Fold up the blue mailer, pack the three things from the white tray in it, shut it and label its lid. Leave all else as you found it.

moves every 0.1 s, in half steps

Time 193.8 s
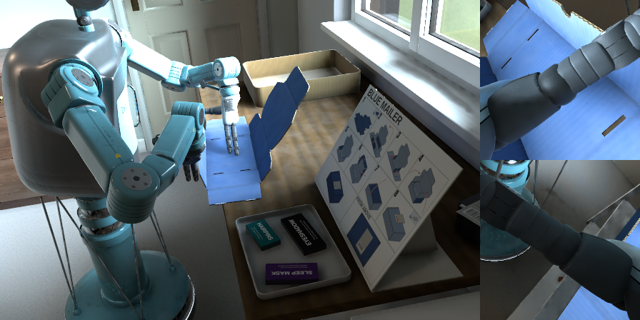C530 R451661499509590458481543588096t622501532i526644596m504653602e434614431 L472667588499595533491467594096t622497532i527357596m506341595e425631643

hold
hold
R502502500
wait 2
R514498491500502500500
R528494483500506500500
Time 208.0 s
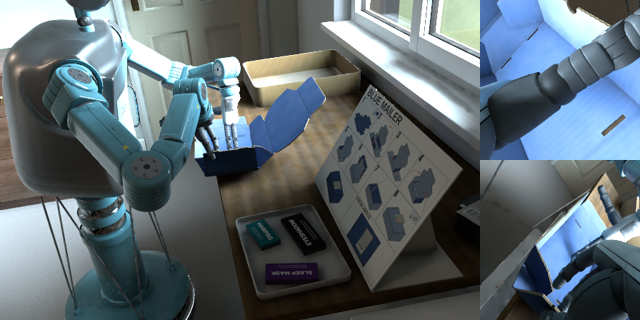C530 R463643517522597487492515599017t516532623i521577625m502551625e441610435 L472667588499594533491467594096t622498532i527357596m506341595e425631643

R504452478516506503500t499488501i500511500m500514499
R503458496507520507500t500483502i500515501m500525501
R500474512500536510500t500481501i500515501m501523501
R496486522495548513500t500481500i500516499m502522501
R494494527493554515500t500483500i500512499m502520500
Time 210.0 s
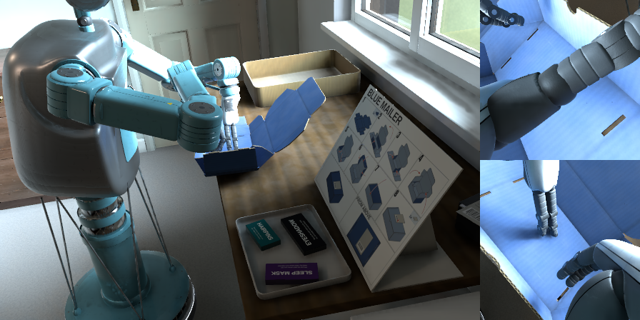C530 R452652542460591490589541521082t515498624i521595625m504595625e466600469 L472667588499594533491467594096t622498532i527357596m506341595e425631643

R510574502
R518554500
R524538501
R520528500
R515526499 L494528501
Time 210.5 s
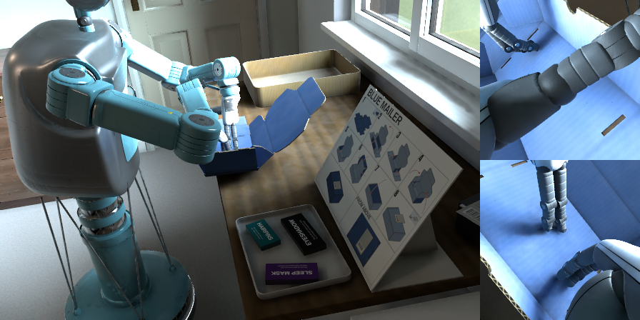C530 R456663543460591491589541522083t515496624i521593626m504595625e463607469 L472667588499594533491467594096t622498532i527357596m506341595e425631643

R507524497 L495518495523502507500
R505526497t500504501i500503500 L497506487
R501526496497500504500i500506500 L500488478521504506500
Rt500505501i501509500m500505501 L501474474517506506500e543478470
Ri501512499m500506501 L502470480e542468484
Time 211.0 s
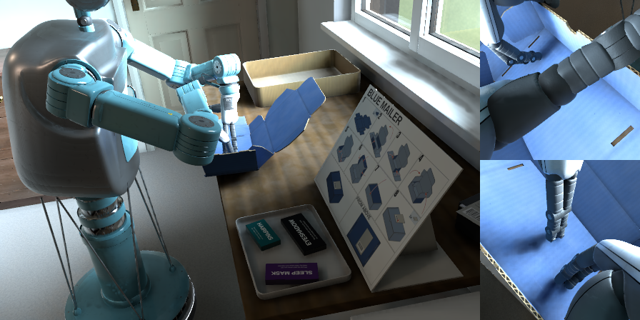C530 R457664543463593492590538522077t515497624i521587627m504591625e463607468 L472662584499592539495461592096t622498532i527357596m504349606e430629639

Rt500504500i501514498m500507501 L501470494e529472498
Ri501516497m500508500 L495480524
Rt500503500i501517497m500508501 L485490552504502503500
Ri501519497m500509501 L476492589
Ri501520496 L469490614500504500500
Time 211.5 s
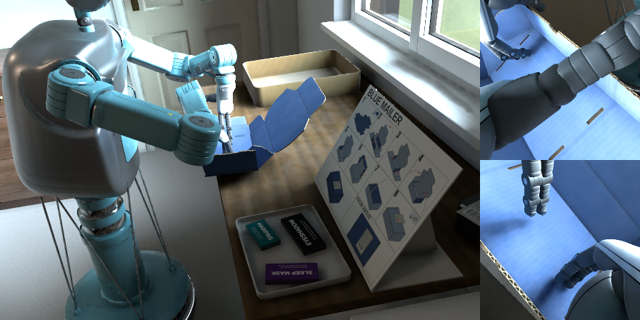C530 R457664543464593492590537522075t515500624i521588626m504592625e463607468 L468657598498591542497458591096t622498532i527357596m504350606e428624647

Rt499501500i501521496m499510501 L464488625
Rt499500500i501522495 L464488627500502502500
Ri502522495m499511501 L464488627502502502500
Rt500498500i502521495 L462490625502504502500
Ri502519495m500511500 L460492618
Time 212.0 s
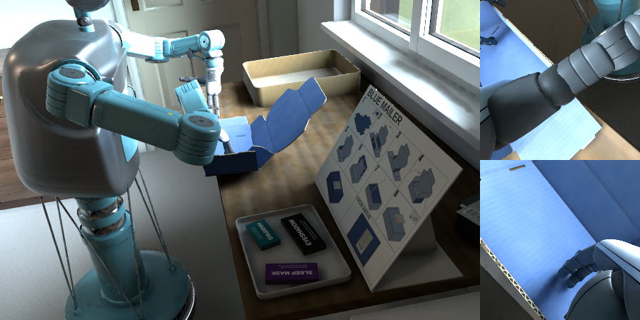C530 R457663543465593492590536522082t515499624i521599624m503595626e463607468 L457653631500591542500458591096t622498532i527357596m504350606e406613670

Ri501516496 L455498603500502500500
Ri501512497 L438516565e412436539
Ri501508498 L423532525
Ri501503499m501507500 L433534486
Rt500501500i500498501m500504500 L454526456
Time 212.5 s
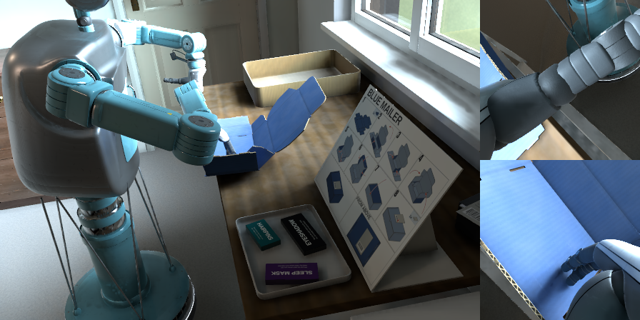C530 R458663543466594493591535522090t515498624i521608622m504598625e463607468 L440658640501591542500458591096t622498532i527357596m504350606e386596680

Rt500507501i500488504m500499501 L477518434
Rt500512501i500484504m500496500 L493512423
Rt501512501i500483504m500496500 L501508433
L504504452
Rt500504500m500497500 L503502474
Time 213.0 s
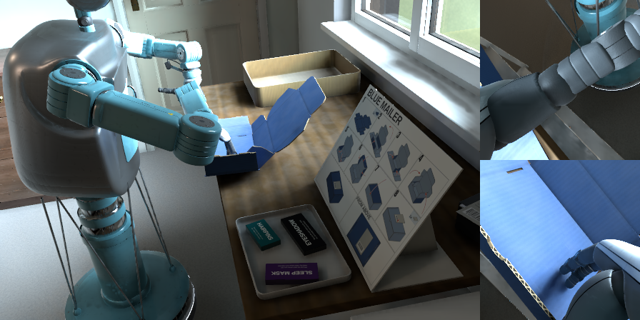C530 R459663543467594493591534522075t516509625i521604624m504593625e463607468 L438660624500591542500458591096t622498532i527357596m504350606e391609676

Rt500501499i500486502
Rt500499500i500487502m500499500
hold
Rt500499500m500499500 L500502500
Rt500499500
Ri500488502 L507500504
Rt500499500 L518498510500502500500
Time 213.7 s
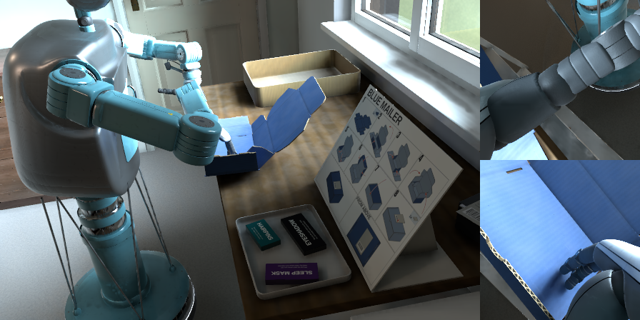C530 R459663543466594493591534522076t515506625i521604623m504591625e463607468 L439661624500591542500458591096t622498532i527357596m504350606e392610675

L533496517500504500500
Rm500501500 L548494524
L559492522500502500500
L563494511
Rt500499500 L564496497
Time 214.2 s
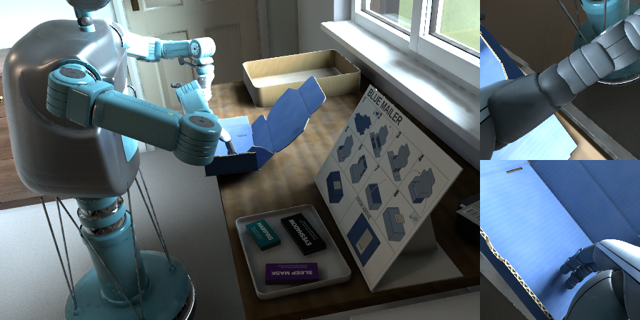C530 R459663543466594493591534522077t515506625i521604623m504592625e463607468 L451659628501591541503459591096t622498532i527357596m506350606e399613672

L563498482
L554498466
Rt500494500i500491503m500503500 L544498452
Rt500500499i500489503m500499500 L530500443
Rt500495500i500491503m500503500 L517500438
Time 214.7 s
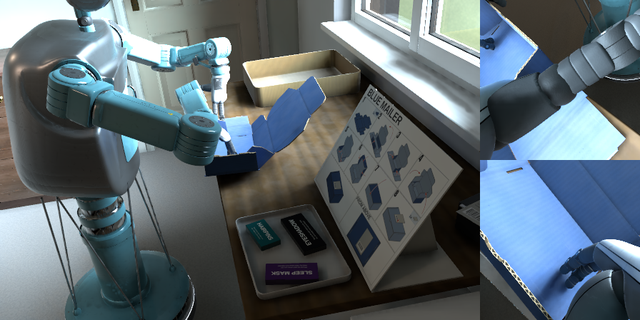C530 R459663543466594493591534522081t515502625i521604623m504593625e463607468 L464658619501591542503458591096t622498532i527357596m505351607e413620662

Rt500497500 L501500437500500500500
L484502438i500499500
L476502448i500499500
Rt500510500i500486502m500495500 L475502462i500499499
Rt500514500i500483502m500494500 L489502485i501499498
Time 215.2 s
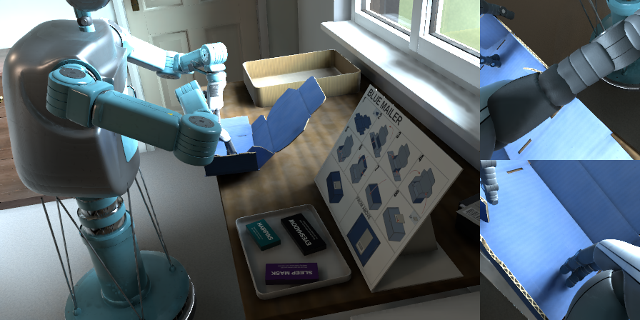C530 R459663543467594493591534522083t515501625i521604623m504594625e463607468 L460658605501591542502458591096t622498532i526357598m505350607e418624656

Rt500513500 L510502512i501498497
Rt500505500i500485503 L526500542i502498496
Ri499484503m500499500 L527500567i502499498
Rm500499500 L524498584500498500500i502500500
Rt500499500i500491501 L521494596500492500500i500501502
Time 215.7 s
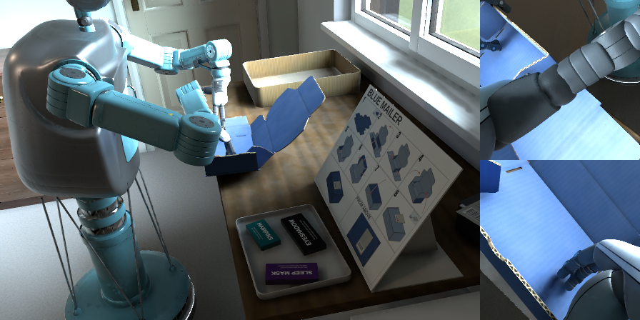C530 R458664543466594493591535522067t515510625i521594625m504589625e463607468 L465658617501591542502458591096t622498532i528355594m505350607e415621661

L533484601500484500500
L554476605502476500500i499501502
Rm500499500 L571476600502472500500
L577484591500472500500
L582504568500480500500
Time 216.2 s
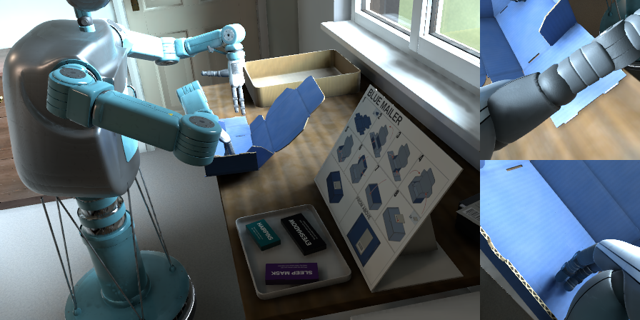C530 R458664543464593493590536522064t515509625i522589625m504588625e463607468 L479653643492591541483459589096t622498532i527356597m505350607e416613665

L590530539502490498500
L585544503
L567538471
L545524442
L527512418
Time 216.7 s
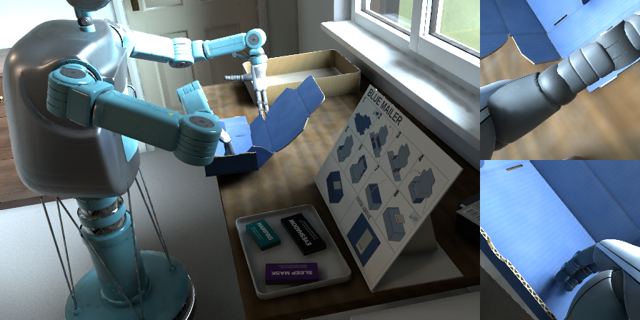C530 R458664543464593493590536522064t515509625i522589625m504587625e463607468 L497661643490591541479458588096t622498532i527356597m505350607e431614653

L515504417
L508500432500500500500
L498500461
L484502491i499500500
L467496510i499500499
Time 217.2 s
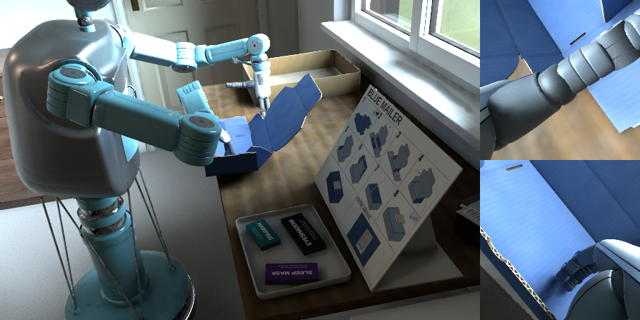C530 R458664543464593493590537522064t515509625i522589625m504587625e463607468 L497661629490591541479458588096t622498532i526356597m505350607e433616649

L452486515i500498497
L443476507i502498496
L442472496i503499498
L444474483i504501501
L447478469i503502503
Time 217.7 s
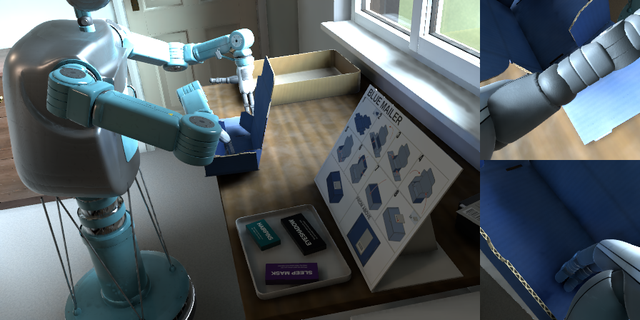C530 R458664543464593493590537522064t515508625i522589625m504587625e463607468 L485656630490591541479458588096t622498532i527355594m505350607e423618658

L458482455i502504505
L473486443i501505506
L492490437i500504505e522500482
L512492439i498501502e535488479
L530500441i498497497e543492468
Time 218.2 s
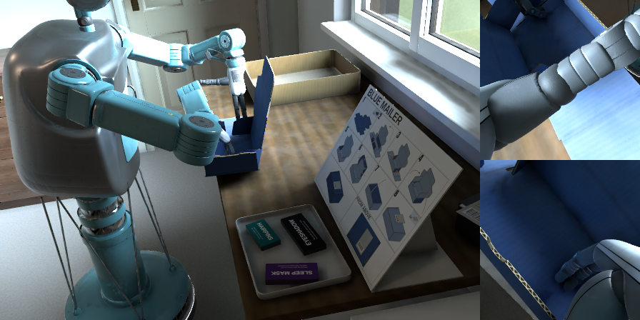C530 R458664543464593492590537522064t515508625i522589625m504587625e463607468 L478651615490590542479457588096t622498532i528361602m504353609e425618656

L544508446i499496495
L543514458i500496495
L537516471
L515510489
L490496508
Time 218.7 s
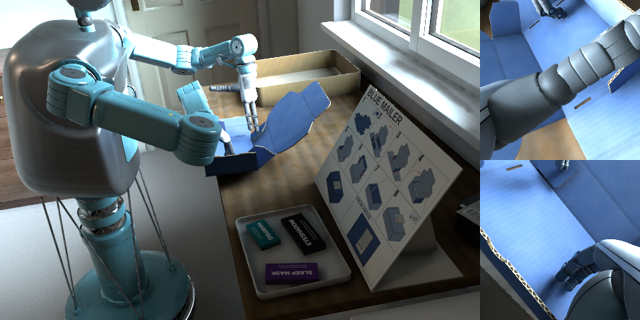C530 R458664543464593493590536522064t515508625i522588625m504587625e463607468 L486654605490591541479458588096t622498532i527357597m505350607e434618647

L469486532
L454486554
L454492568498500500500
L462498576492502498500
L460494578480504498500
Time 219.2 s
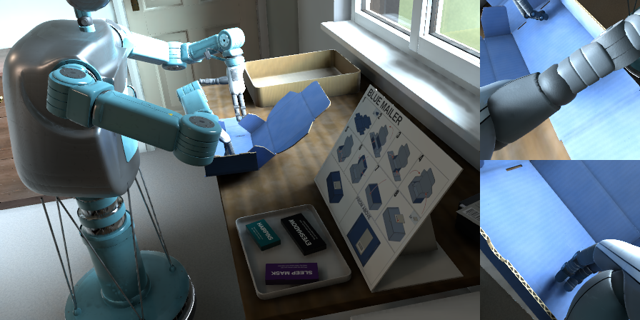C530 R458664543464593493590537522064t515508625i522589625m504587625e463607468 L476651619491592539479460589096t622498532i527357597m505350606e421617660

L446482573462508494500
L441476559456510493500
L450478543465510493500
L468486526476506495500
hold
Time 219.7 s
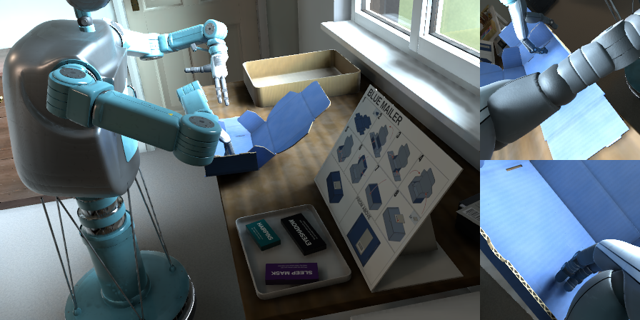C530 R458664543464593493590537522064t515508625i522589625m504587625e463607468 L463647632499600509485490598096t622498532i527357597m505350606e398610674

L500500502498500502500
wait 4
L502502498
hold
hold
hold
Lt499503504i500502502
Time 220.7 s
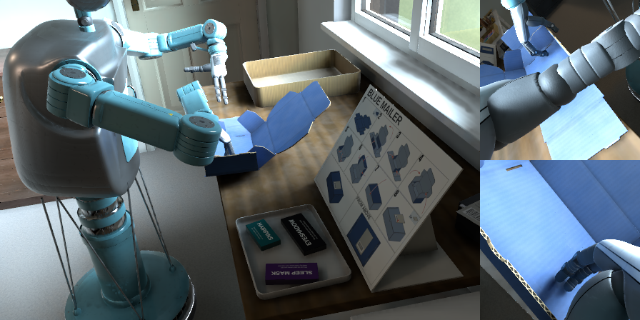C530 R458664543464593493590537522064t515508625i522589625m504587625e463607468 L463647632498600508485491599096t622498532i527357597m505350606e398610674

Lt490512531i498509510m500505504
Lt469518558i497519518m500519514
Lt442516570i496527521m499529516
Lt416504558i496526517m499535512
Lt429496533i497519510
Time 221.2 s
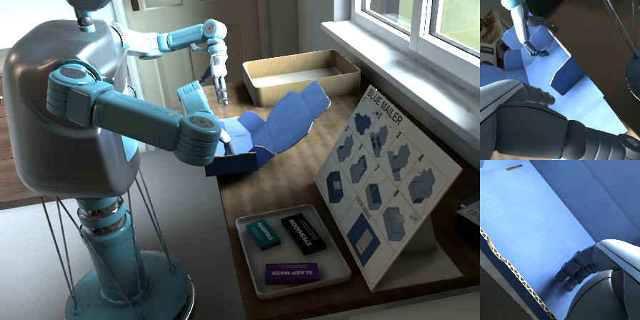C530 R458664543464593493590537522064t515508625i522589625m504587625e463607468 L463647632499600508485491599096t564520611i522384620m504381624e398610674

Lm500512501
hold
Lt490497501
L505500495t493494502i500505502m500506500
L511498488499502504500
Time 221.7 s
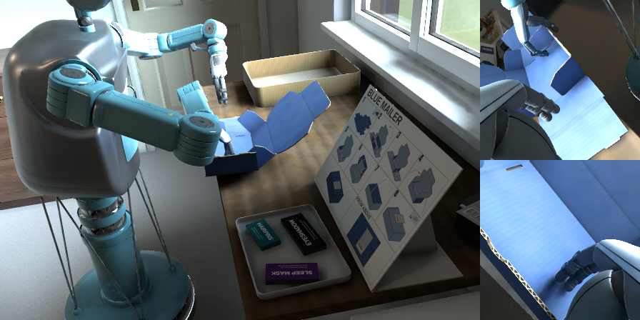C530 R458664543464593493590537522064t515508625i522589625m504587625e463607468 L463647632499600508485491599096t517512623i521395624m504395625e399610674

L517498479498502508500i500504501
L524496472498500510500t499494500i500505500m500505500
L527496467496500509500i500504500
L530494463496502511500t500495500i500504500m500505500
L530494463496502511500t500495500i500504500m500505500
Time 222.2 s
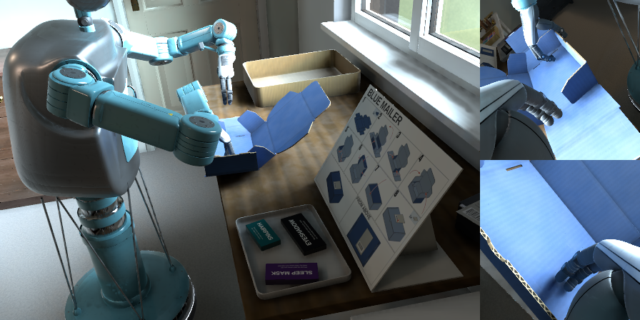C530 R458664543464593493590536522064t515508625i522589625m504587625e463607468 L468646625491599506487493599086t515503624i521403626m504402625e410614668

L530494463496502511500t500494500i500504500m500505500
L528496465496502509500t500495500i500504500m500505500
L528496465496502509500t500495500i500504500m500505500
L528496463498502512500t500495500i500504500m500505500
L530494463498500512500t500495500i501504500m500505500
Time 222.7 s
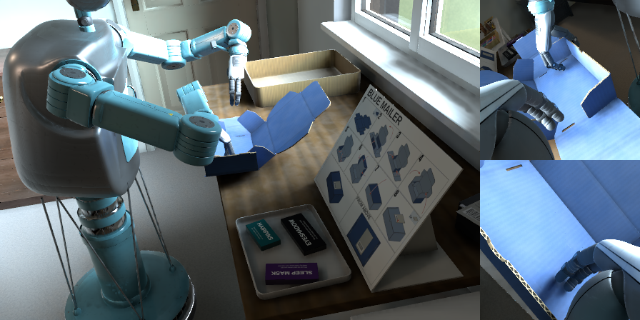C530 R458664543464593493590536522064t515508625i522589625m504587625e463607468 L475644615481598503490495599072t515496624i521409626m504410625e423616659

L530494463496500509500t500495500i501504500m500505500
L528496465496502509500t500495500i500504500m500505500
L528496465496502511500t500495500i500504500m500505500
L530494463496502511500t500496500i500504500m500505500
L530494463496502509500t500496500i500504500m500505500
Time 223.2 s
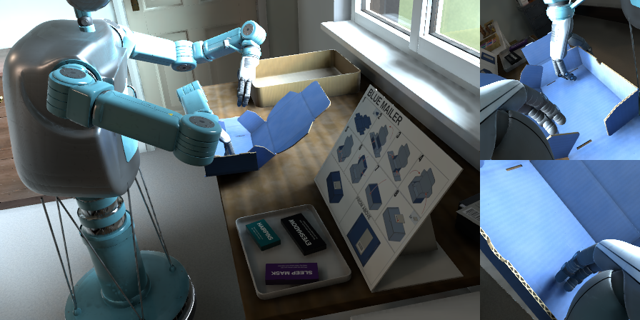C530 R458664543464593493590536522064t515508625i522588625m504587625e463607468 L483642605470595499491498600056t515488624i521416626m504419625e434615649

L528496463496502509500t500496500i500504500m500505500
L525498466498500510500t500496500i500505500m500505500
L524502470498500508500t500496500i500505500m500505500
L518510479499500506500t500496500i500505500m500505500
L509522487t500496500i500506500m500505500
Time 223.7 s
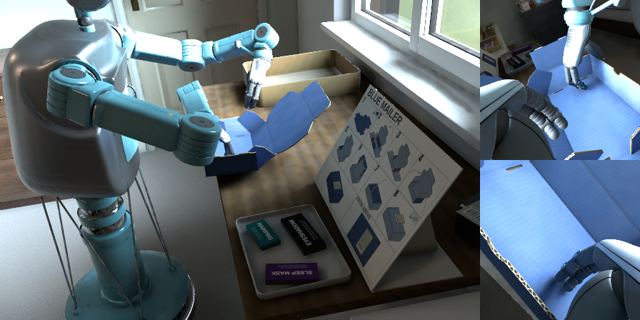C530 R458664543464593493590536522064t515508625i522588625m504587625e463607468 L489642596462593497492500600043t515482624i521423626m504426625e442612639

L503528495t500496500i500506500m500505500
L501530496t500496500i500506500m500505500
L500528498t500496500i500506500m500505500
L500526498t500496500i500506500m500505500
L502524498t500496500i500506500m500505500
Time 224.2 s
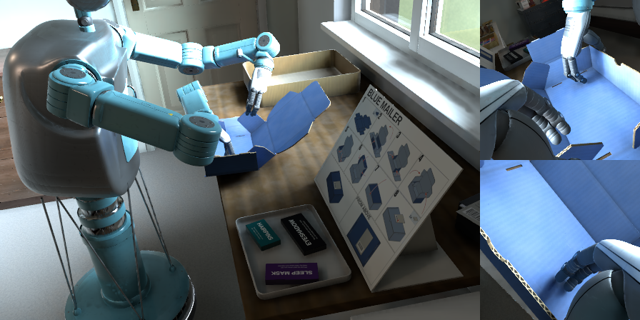C530 R458664543464593493590537522064t515508625i522589625m504587625e463607468 L489649595462593497492500600028t515477624i521433626m504434626e441615638

L502522498t500496500i500506500m500506500
L500522500t500495500i500506500m500506500
L500522500t500495500i500506500m500506500
L502520500t500495500i500506500m500506500
L502514498t500495500i500507500m500506500
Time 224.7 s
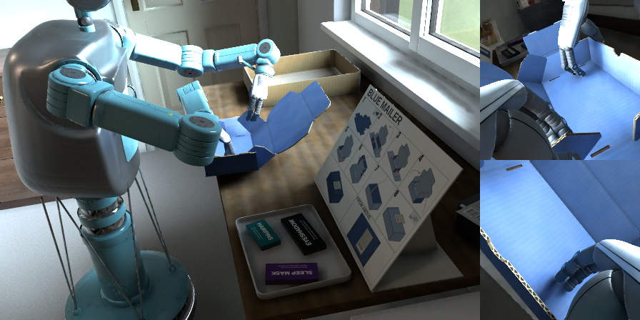C530 R458664543464593493590537522064t515508625i522588625m504587625e463607468 L489655595462593497492500600012t515470624i521442626m504443626e441617637

L502510500t500495500i500507500m500506500
Lt500495500i500506499
L500502500t500495500i500504499
Lt500493498i499506498m500503498
Lt502481492i498513494m501508495
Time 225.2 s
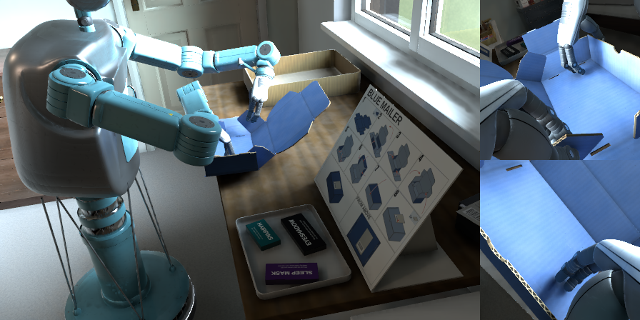C530 R458664543464593493590537522064t515508625i522589625m504587625e463607468 L489656595463593497492500600001t515465625i521450625m504448626e441617637

Lt504470485i498521489m501512493
Lt504467483i499522488m501513493
Li500522488m500513493
hold
hold
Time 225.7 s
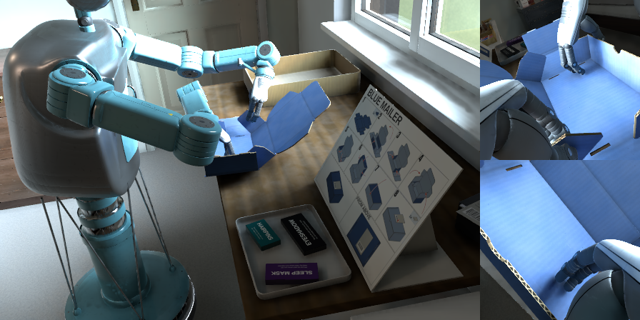C530 R458664543464593493590537522064t515508625i522588625m504587625e463607468 L489656595463593497492500600000t515463624i521452625m505449625e441617637

hold
L498500500500500498500
L494500499499500494500
L490500500500500488500
L484502499502500482500
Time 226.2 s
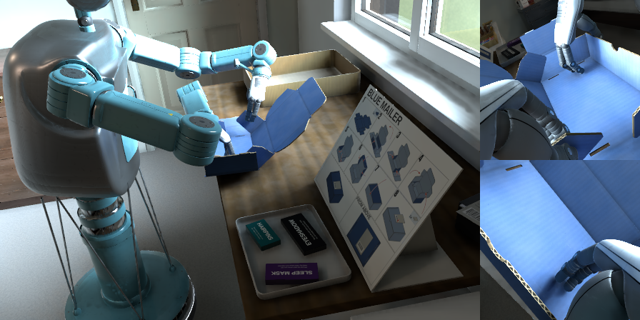C530 R458664543464593493590537522064t515508625i522588625m504587625e463607468 L488656595469595497492500600000t515463624i521452625m506449625e438619639

L474504497503500476500
L468506498502500470500
L466510497502500468500e443518548
L466516497502500468500
L468520496502500468500
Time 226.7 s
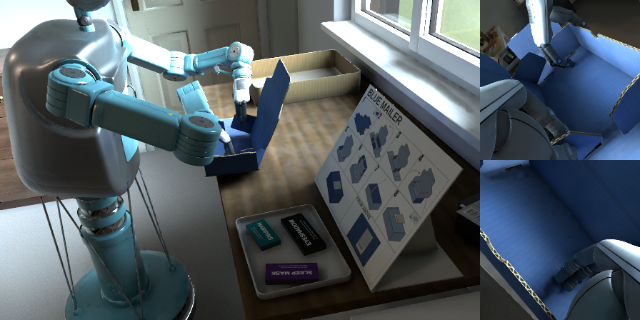C530 R458664543464593493590537522064t515508625i522588625m504587625e463607468 L481658594498600500492500600000t515463624i521452625m506450625e425624651

L472520496502500472500
L478518498502500478500
L486514499500500488500
hold
Lt506468484
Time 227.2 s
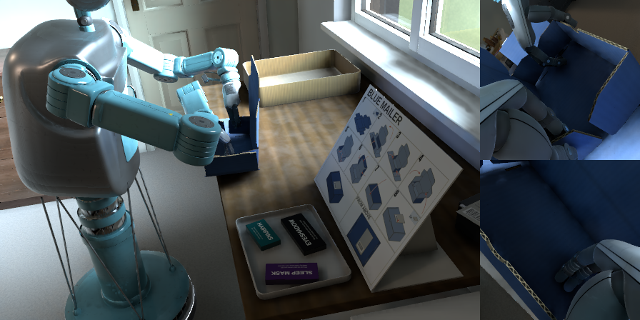C530 R458664543464593493590537522064t515508625i522588625m504587625e463607468 L477660594513599500492501600000t515463624i521452625m506450624e415627656

hold
L500506500502500502500
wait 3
R487514493
R487504495
R484490497t500491500i499505501m500508500e507488507
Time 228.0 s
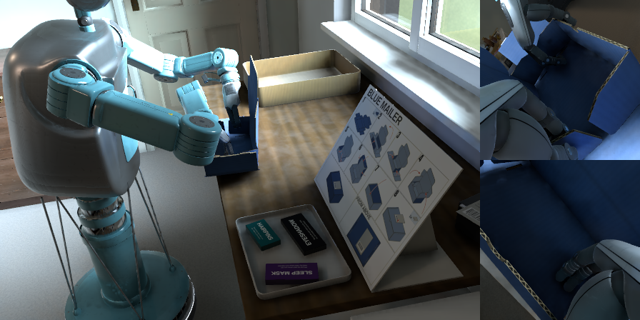C530 R457664543463593492590538522065t515509625i522591625m504587625e463607468 L477660594513599501492500600000t515463624i521452625m506450624e415627656

R484474499 L500504500500500502500
R485456501t500496500i500499500m500501500
R484444501t500496500i500502500m500502500
R490428500
R498414500
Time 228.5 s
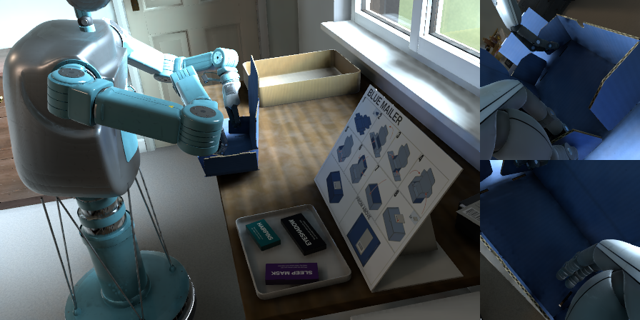C530 R453651543461591490589540521080t515499625i521595626m504594625e465601470 L477660593513599501493500600000t515463624i521452625m506450624e415627656

R509404498500498500500
R518406491502492498500e509430487
R524430470507476493500e496440450
R529460449511458486500
R530484435516448483500
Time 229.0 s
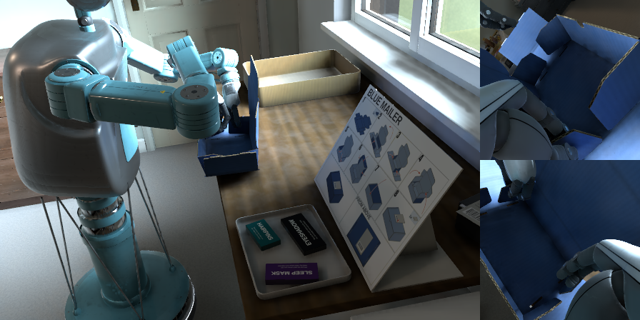C530 R458631537468594489586534538082t515498625i521595626m504595625e465588461 L477660593513599501493500600000t515463624i521452625m506450624e415627656

R533492429518442483500
R531496427516440481500 Lt506467483m499511495
R532498425516440481500
R532498425518440481500
R531498427518442481500
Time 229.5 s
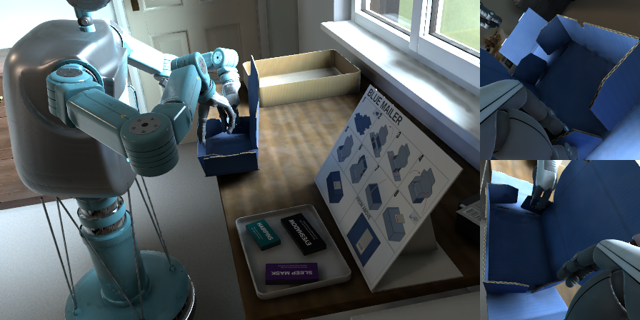C530 R467630517489599493556511582082t515498625i521595626m504595625e445589430 L477660593513599501493500600000t516463624i521452625m505450625e415627656

R526498440513454484500
R521500457509466487500
R511500478504480493500
hold
hold
